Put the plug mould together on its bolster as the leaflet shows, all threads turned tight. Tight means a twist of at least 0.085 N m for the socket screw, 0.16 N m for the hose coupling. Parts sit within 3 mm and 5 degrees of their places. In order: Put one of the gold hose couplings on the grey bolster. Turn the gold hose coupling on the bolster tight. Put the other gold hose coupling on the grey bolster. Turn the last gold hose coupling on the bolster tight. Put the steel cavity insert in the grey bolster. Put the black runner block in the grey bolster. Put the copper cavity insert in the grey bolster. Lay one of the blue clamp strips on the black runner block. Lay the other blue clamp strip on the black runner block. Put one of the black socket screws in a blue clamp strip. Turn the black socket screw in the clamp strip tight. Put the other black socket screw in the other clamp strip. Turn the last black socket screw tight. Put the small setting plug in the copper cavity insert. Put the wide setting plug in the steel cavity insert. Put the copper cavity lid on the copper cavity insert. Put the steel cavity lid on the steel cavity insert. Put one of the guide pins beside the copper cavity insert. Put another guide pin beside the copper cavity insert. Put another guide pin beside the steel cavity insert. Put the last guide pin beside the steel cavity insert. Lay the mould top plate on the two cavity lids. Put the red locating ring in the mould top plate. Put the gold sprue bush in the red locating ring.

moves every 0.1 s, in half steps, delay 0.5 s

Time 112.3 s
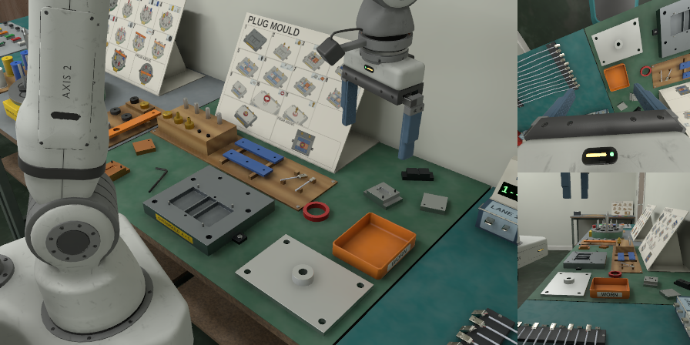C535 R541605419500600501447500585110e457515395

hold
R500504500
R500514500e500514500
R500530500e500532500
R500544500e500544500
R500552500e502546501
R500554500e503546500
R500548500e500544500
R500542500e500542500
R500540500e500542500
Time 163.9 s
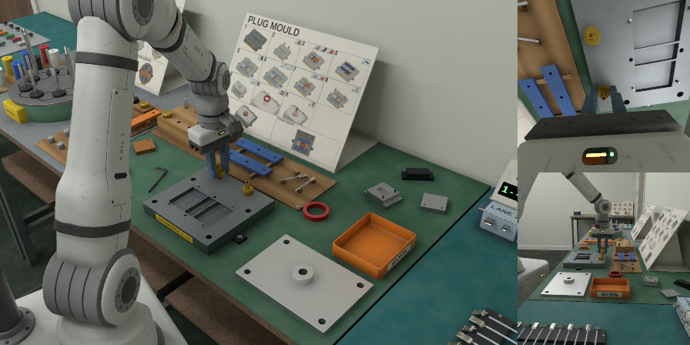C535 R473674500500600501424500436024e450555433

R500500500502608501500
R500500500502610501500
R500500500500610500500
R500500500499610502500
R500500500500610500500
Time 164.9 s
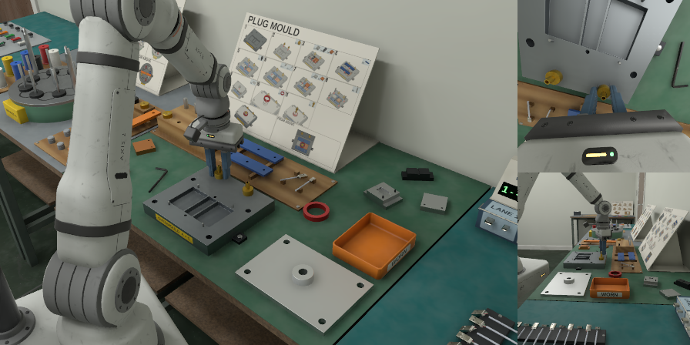C535 R473675500500600501412500547023e451556433

R500500500502610501500
R500500500502610501500
R500500500500610500500
R500500500500610500500
R500500500501610498500
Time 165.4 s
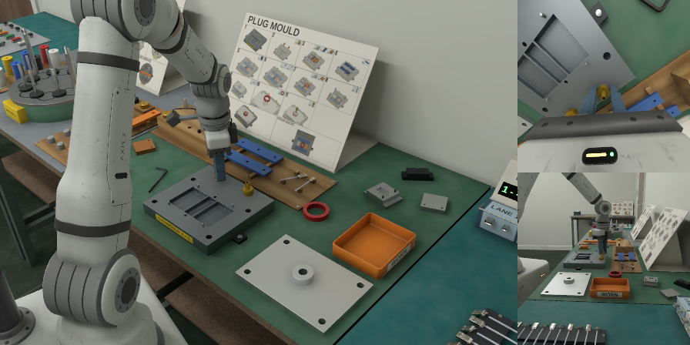C535 R473675500500600500491500600023e451556433

R500500500501610498500
R500500500500610500500
R500500500500604500500
R500500500500566500500
R502500501500526500500
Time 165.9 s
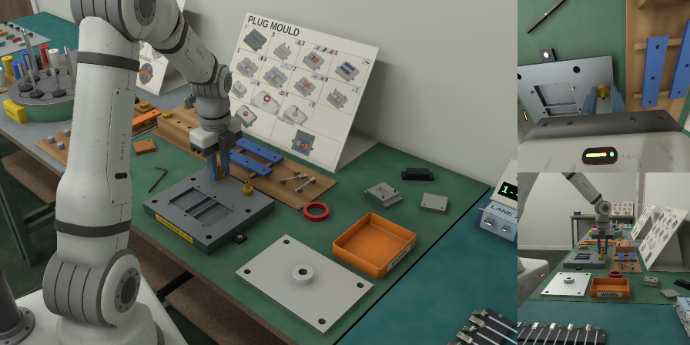C535 R473675500500600501584500554023e451556433

hold
hold
R502500501500500500510
hold
hold
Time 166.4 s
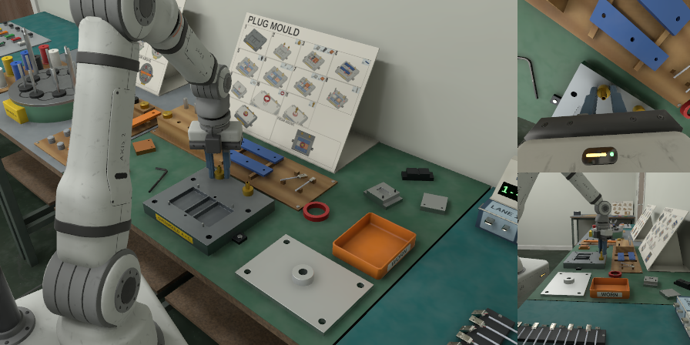C535 R473675500499600501599501489023e451556433

hold
R500500500501492498500
R500500500501454498500
R498500499500412500500
R500500500500390500500
R500500500500386500500
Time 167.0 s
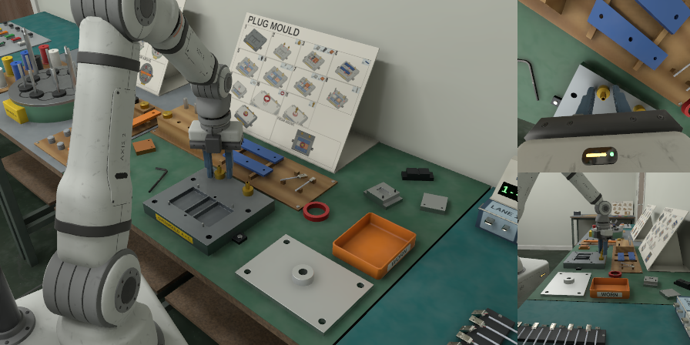C535 R473675500499600501599501488033e451556433

R500500500500386500500
R500500500500388500500
R500498500500388500500
R500498500498386499500
R499498502498386499500
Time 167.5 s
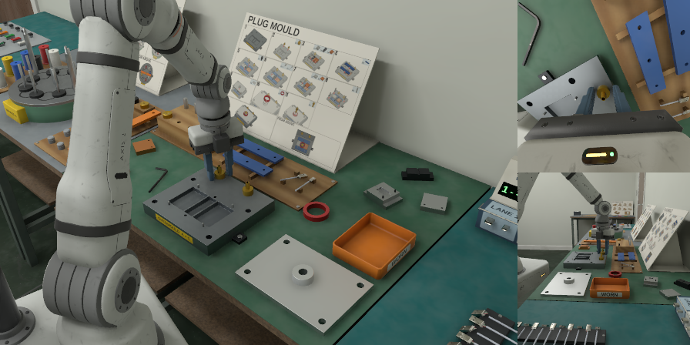C535 R473675500500600501588499548033e451556433

R499500502500386500500
R500500500500386500500
R500500497500386500500
R498500499500386500500
R500500500500386500500
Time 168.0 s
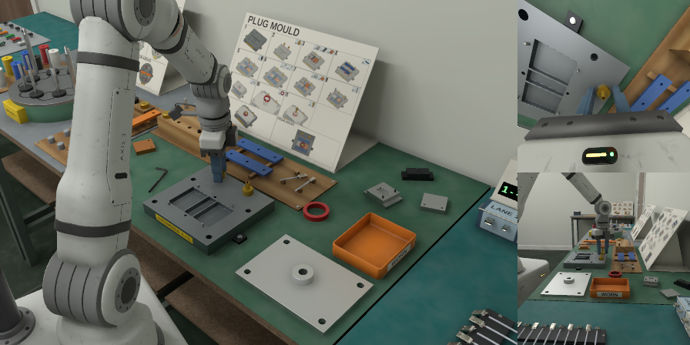C535 R473675500500600501505499600033e451556433

R500500500500386500500
R500500500498386499500
R500498500498388499500
R500498500500388500500
R500500500500386500500
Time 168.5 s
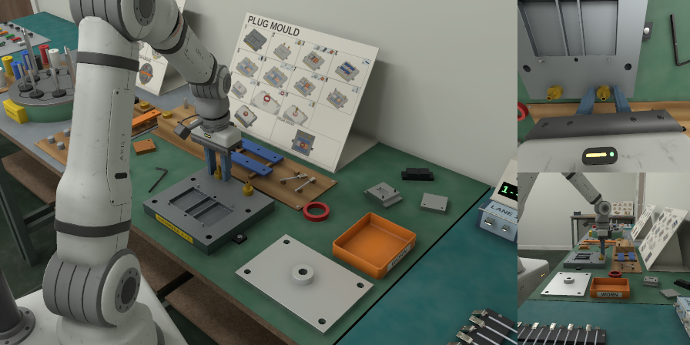C535 R473675500500600501417499556033e451556433

R500500500500386500500
R500500500500386500500
R501500498500386500500
R501500498500386500500
R500498500500386500500
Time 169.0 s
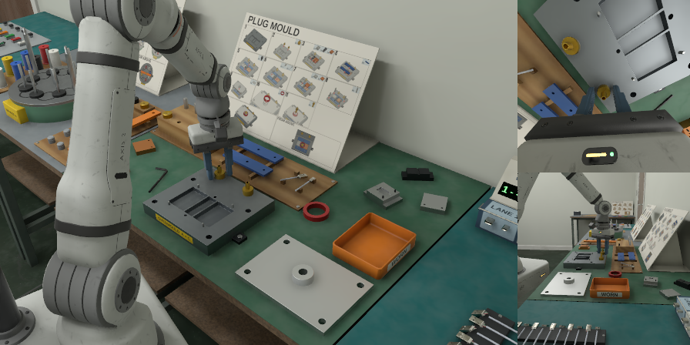C535 R473675500500600501413500450033e451556433

R500498500500386500500
R500500500500386500500
R500500500500388500500
R500500500500394500500
R500498500500432500500
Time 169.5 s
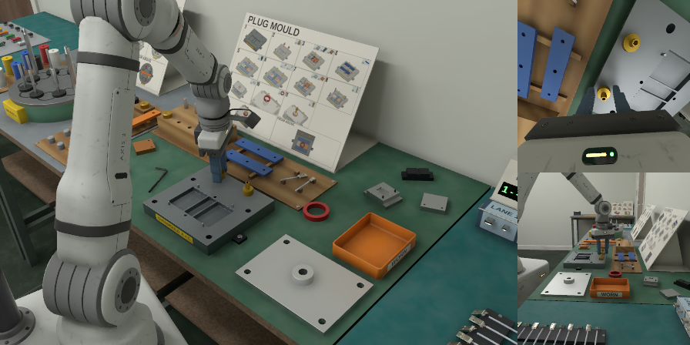C535 R473675500500600501487501401033e451556433

R500500500500474500500
hold
hold
R500500500500500500467
hold
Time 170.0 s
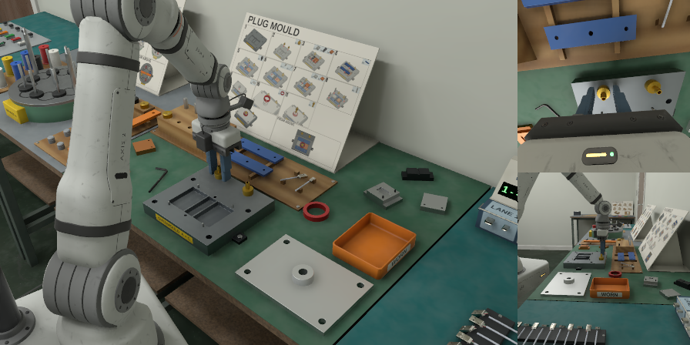C535 R473675500500600500577500436033e451556433

hold
hold
hold
hold
R500498500500508500500
R500498500500546500500
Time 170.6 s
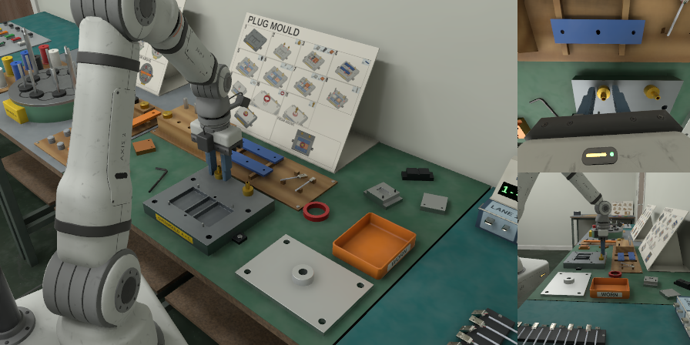C535 R473675500500600500578500437027e451556433

R500498500500586500500
R500498500500608500500
R500498500500614500500
R500498500501614498500
R500498500501614498500
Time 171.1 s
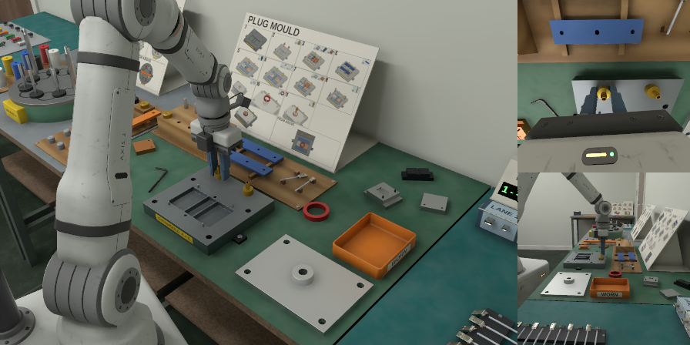C535 R473675500500600500574500433023e451556433

R500498500500614500500
R500498500502614501500
R499498502500614500500
R499498502500614500500
R499498502500614500500
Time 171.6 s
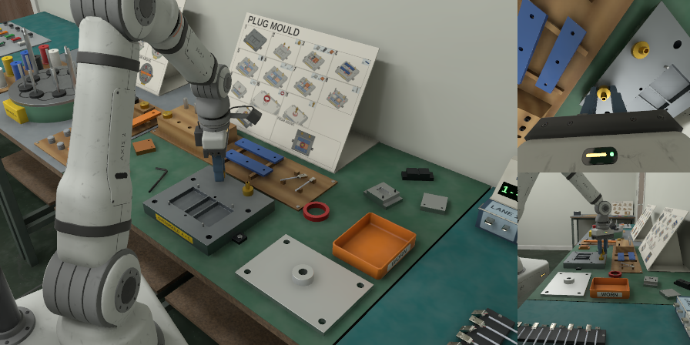C535 R473675500500600501487501401023e451556433

R499498502502614501500
R499498502503614500500
R499498502501614498500
R499498502500614500500
R500498503500614500500
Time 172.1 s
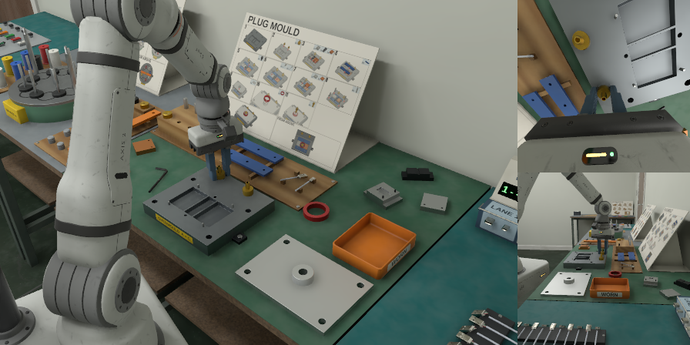C535 R473675500500600500408500460023e451556433

R502498501500614500500
R502498501500614500500
R502498501500614500500
R502498501501614498500
R502498501501614498500
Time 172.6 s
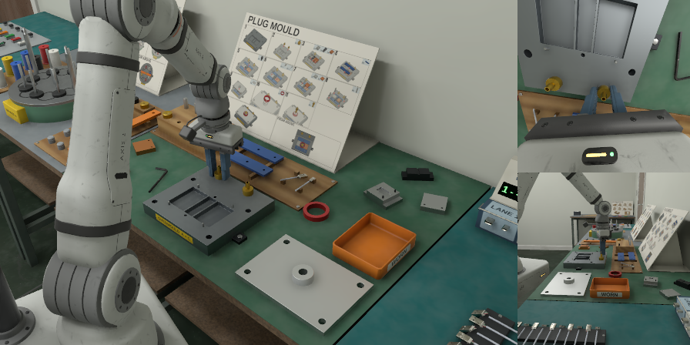C535 R473675500500600500418500557023e451556433

R502498501500614500500
R502498501500614500500
R502498501501614498500
R502498501501614498500
R501498498500614500500
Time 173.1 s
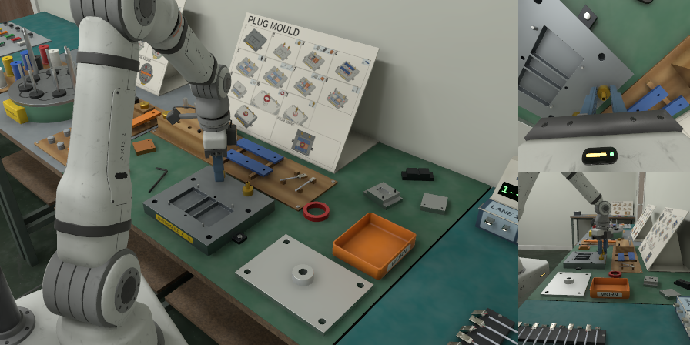C535 R473675500500600500506500600023e451556433

R501498498500614500500
R501498498501606498500
R501498498500568500500
R501498498500526500500
hold
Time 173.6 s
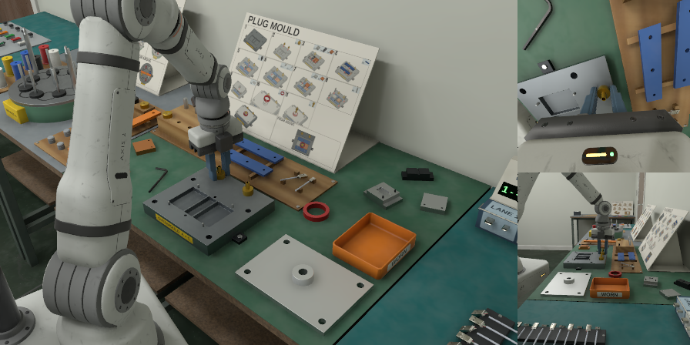C535 R473675500500600501588500547023e451556434

hold
R500498500500500500510
hold
hold
hold
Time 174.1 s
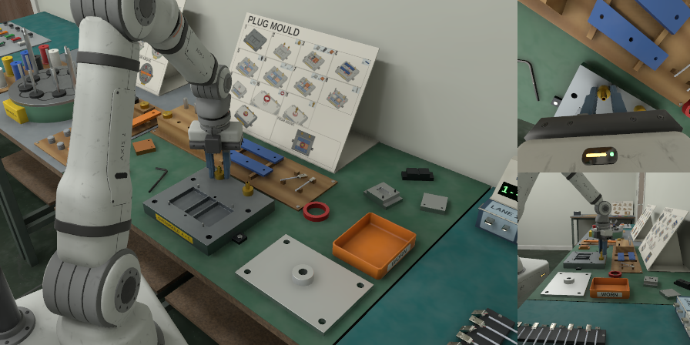C535 R473675500499600501599501487023e451556433

R501500498500492500500
R501500498500454500500
R500500500500414500500
R499500502498392499500
R498500499500386500500
R498500499500386500500
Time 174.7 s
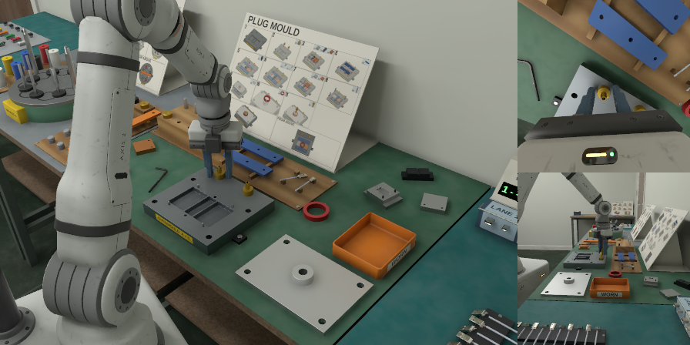C535 R473675500499600501599501488033e451556433

R500500500500386500500
R500500500500386500500
R500500500500386500500
R500500500500386500500
R500500500500386500500
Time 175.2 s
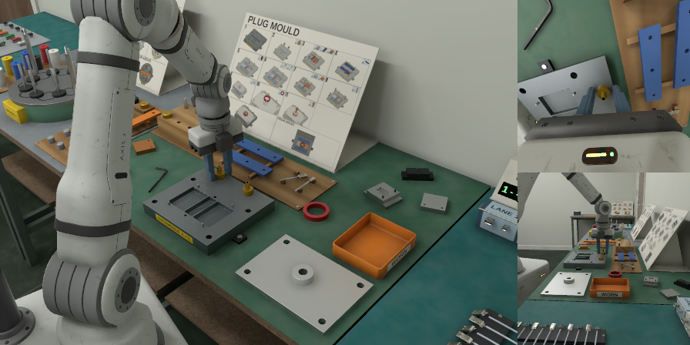C535 R473675500500600501570500571033e451556433

R500500500500386500500
R500498500500386500500
R500498500500386500500
R500500500500386500500
R500500500500388500500
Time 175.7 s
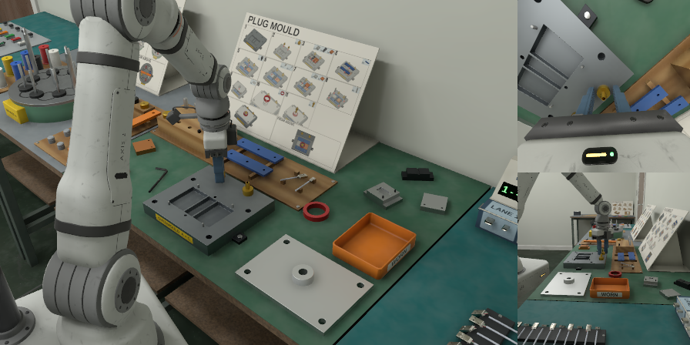C535 R473675500500600501485499599033e451556433

R500500500500388500500
R500500500500386500500
R498500499500386500500
R498500499500386500500
R501498498501386498500
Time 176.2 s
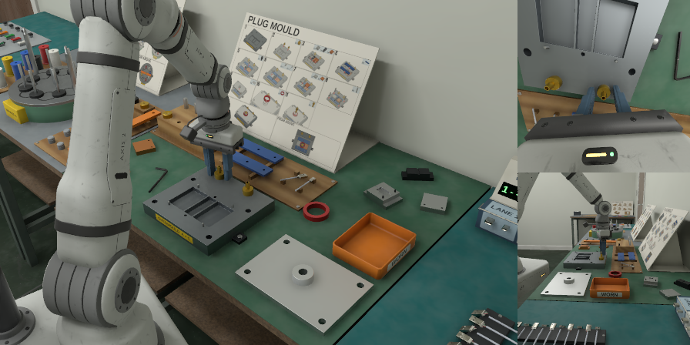C535 R473675500500600501408499539033e451556433

R501498498501386498500
R500500500500386500500
R500500500498386499500
R500500500500386500500
R500498500500386500500
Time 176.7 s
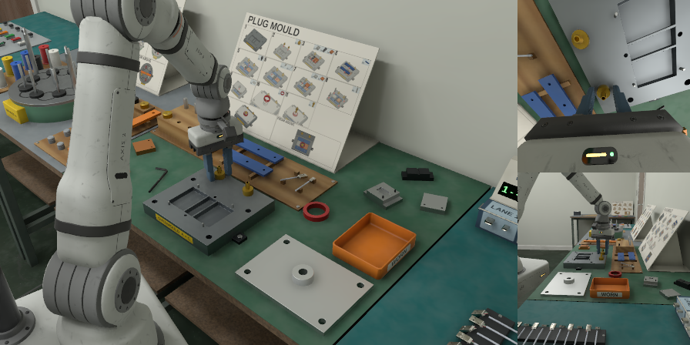C535 R473675500499600501419500442033e451556433

R500500500500386500500
R500500500500386500500
R500500500500394500500
R500500500500432500500
hold
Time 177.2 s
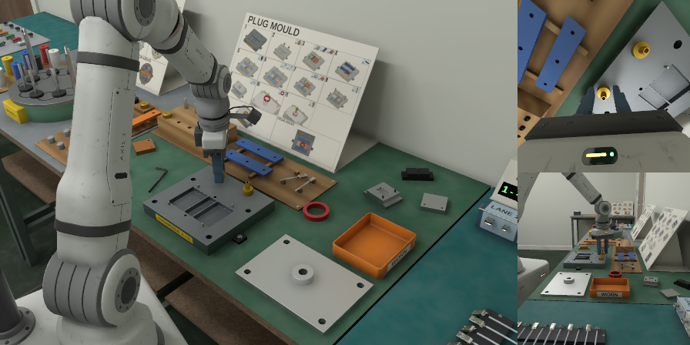C535 R473675500499600501507501400033e451556433

R500500500
hold
R500498500500500500467
hold
R500500500
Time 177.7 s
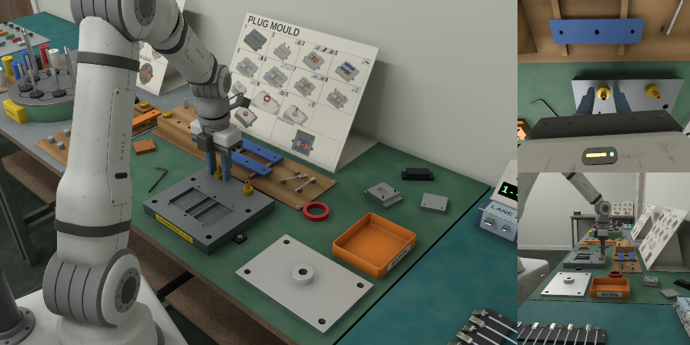C535 R473675500500600500578501437033e451556433

hold
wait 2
R500500500500508500500
R500500500500546500500
R500500500500586500500
R500500500500608500500
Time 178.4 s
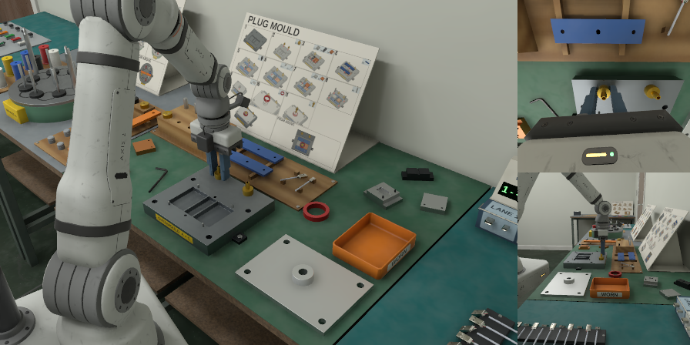C535 R473675500500600500578501437024e451556433

R500500500500614500500
R500500500500614500500
R500500500500614500500
R500500500500614500500
R500500500500614500500
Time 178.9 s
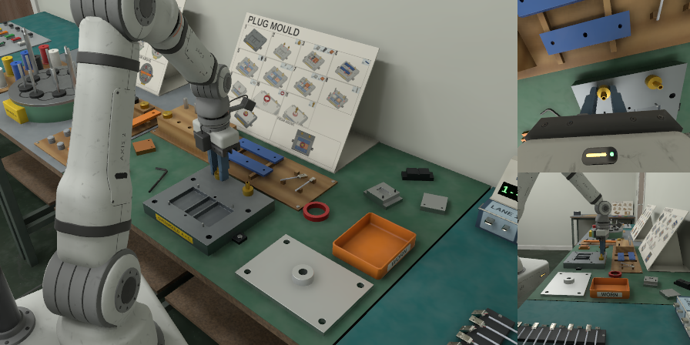C535 R473675500500600500555501416023e451556433

R500500500500614500500
R500500500500614500500
R500500500500614500500
R500500500500614500500
R500500500500614500500
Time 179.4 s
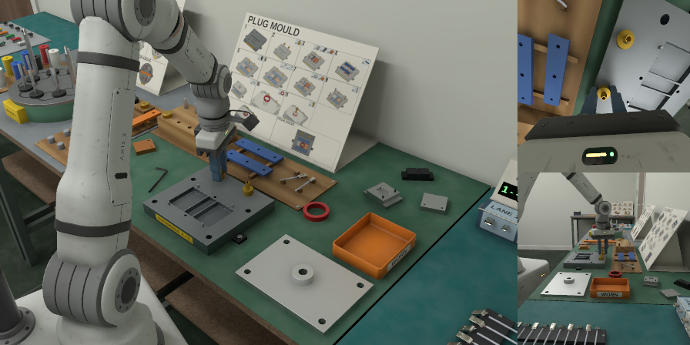C535 R473675500499600501457500410023e451556433

R500500500500614500500
R500500500500614500500
R500500500500614500500
R500500500500614500500
R500500500500614500500
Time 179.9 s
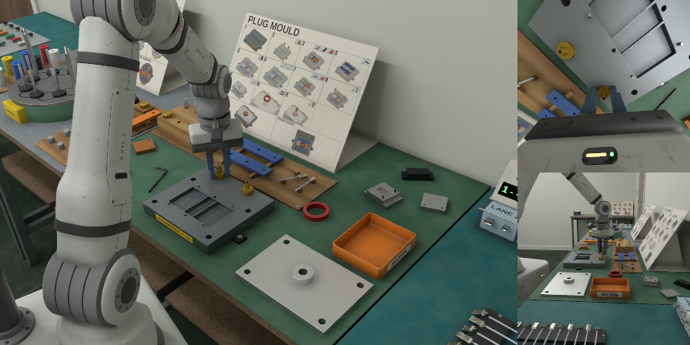C535 R473675500499600501401500490023e451556433

R500500500500614500500
R500500500500614500500
R502500501500614500500
R502500501500614500500
R500500500500614500500
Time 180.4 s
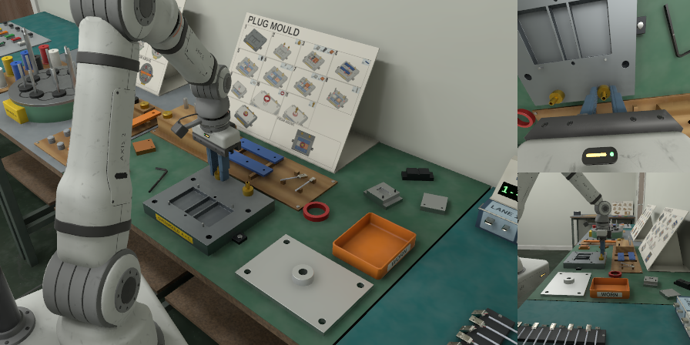C535 R473675500500600501439499579023e451556433

R500500500500614500500
R500500500500614500500
R500500500500614500500
R500500500500614500500
R500500500500606500500
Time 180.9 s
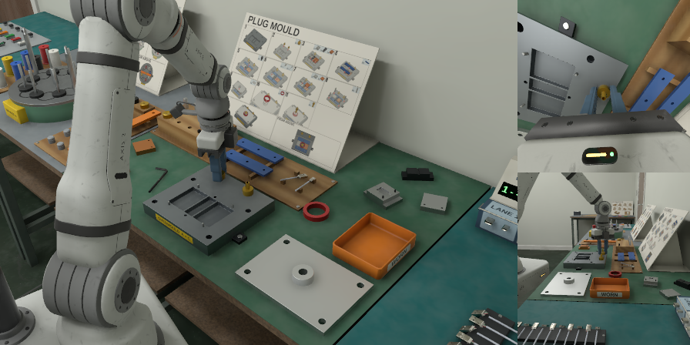C535 R473675500500600501536499593023e451556433

R500500500500568500500
R500500500500528500500
hold
hold
R500500500500498500510
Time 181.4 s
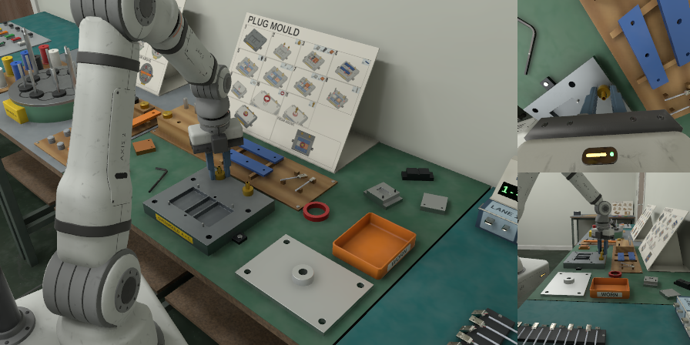C535 R473675500500600501598500517023e451556433

hold
hold
hold
R500500500500494500500
R500500500500456500500
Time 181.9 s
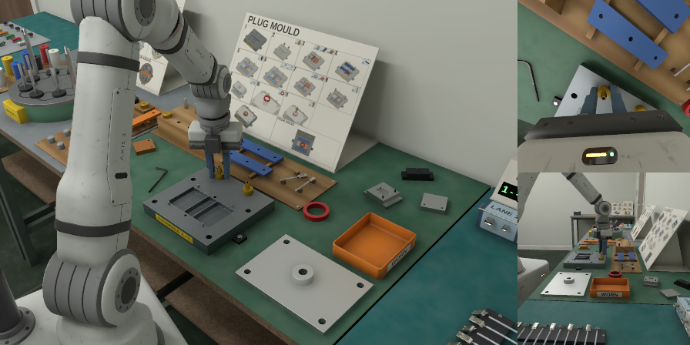C535 R473675500500600501599500487023e451556433

R500500500500412500500
R500500500500390500500
R500500500500386500500
R500500500500386500500
R500498500500386500500
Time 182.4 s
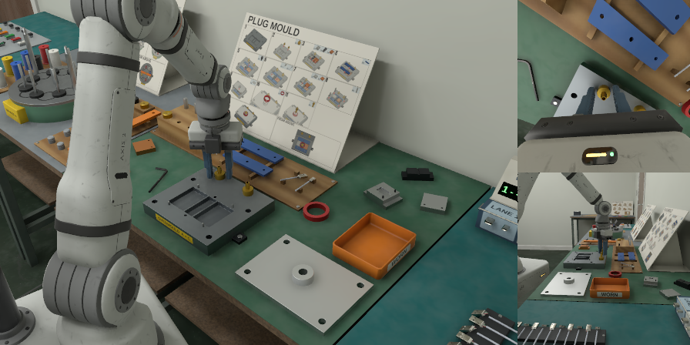C535 R473675500500600501599500489033e451556434

R500498500500386500500
R500500500500386500500
R500500500500386500500
R500500500500386500500
R500500500500386500500
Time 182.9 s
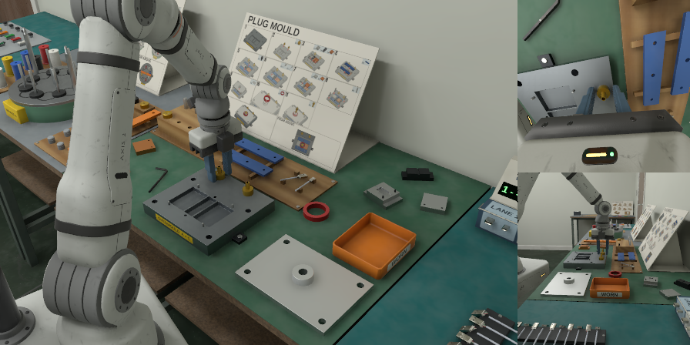C535 R473676500500600501570500572033e451556434

R500500500500386500500
R500500500500386500500
R498498499498386499500
R498500499498386499500
R500500500500386500500
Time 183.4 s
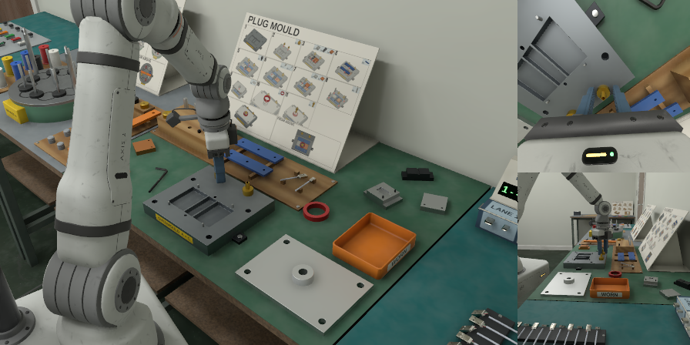C535 R473675500500600501475499597033e451556433

R501500498500386500500
R501498498500386500500
R500500500500386500500
R500500500500386500500
R500500500500386500500
